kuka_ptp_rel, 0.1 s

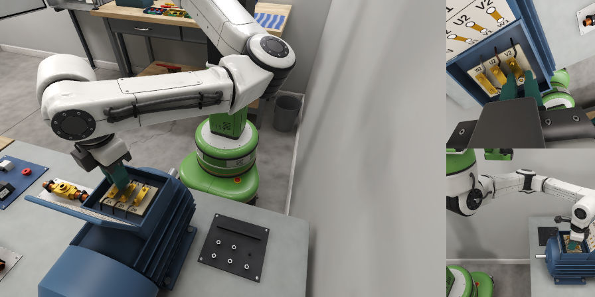R joints -67 69 88 108 -71 -97 -28, 737 75 260, 0 0 -100, -20 -98 0, 16. Torso joints 562. Base. Camera 928 402 664, -64 -27 -71, -39 92 0

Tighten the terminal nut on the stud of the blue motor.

PTP_REL {A1 0.01, A2 -1.47, A3 -1.29, A4 0.07, A5 1.05, A6 -1.45, A7 -12.06}
